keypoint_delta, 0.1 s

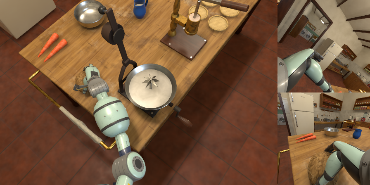R -283 911 483, -49 87 9, 2 -9 100, 96, tips 12 -13 122, 21 98 126, 4 102 125, -12 97 122. L -826 588 97, 52 23 82, 83 10 -55, 96, tips 15 12 123, 21 -106 124, 4 -106 125, -13 -107 122. Camera 1785, -3 91 41, 100 3 0

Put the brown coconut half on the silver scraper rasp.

R500499500501499513500501487t498519502i498482502m502480500r500494500 L500500500501501500501501500
